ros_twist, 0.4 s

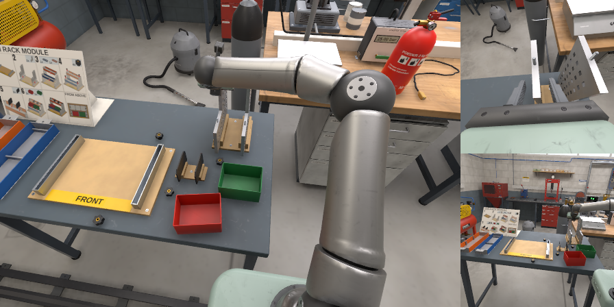R 688 291 205, 73 0 -69, 0 -100 0, 48. Base. Camera 8 161 682, 62 9 -78, 14 -99 0

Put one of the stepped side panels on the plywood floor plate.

twist: {linear: {x: 0.014, y: 0.001, z: -0.015}, angular: {x: 0.00, y: 0.00, z: 0.00}}
gripper: {position: 0.048}
cmd_vel: {linear: {x: 0.000, y: 0.000}, angular: {z: 0.000}}
